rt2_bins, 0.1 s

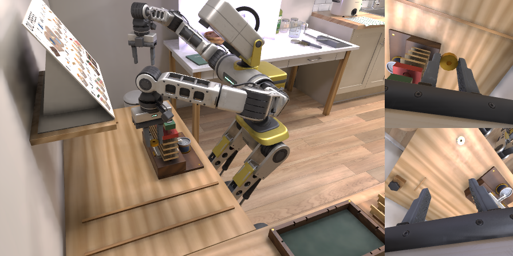R 421 -220 1098, 0 0 -100, -83 56 0, 67. L 513 251 1016, 0 1 -100, 100 6 0, 29. Base. Camera 673 941 1539, -32 -76 -56, -93 38 2

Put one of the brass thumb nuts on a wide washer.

0 128 128 128 128 128 128 101 124 127 136 128 128 133 212 128 128 128
